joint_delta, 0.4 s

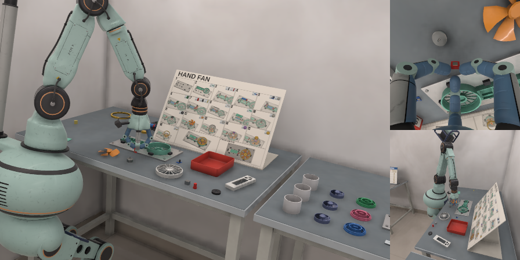R joints 41 7 139 17 26 -91, 210 -202 35, 0 0 -100, 82 57 0, 15, tips 0 -16 132, 14 8 132, -12 7 131. Torso joints 168. Base. Camera -1092 -1137 646, 84 44 -30, 49 -87 9

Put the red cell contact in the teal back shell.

R494490494490514552497t500502499i499497499m500500500 B500500500
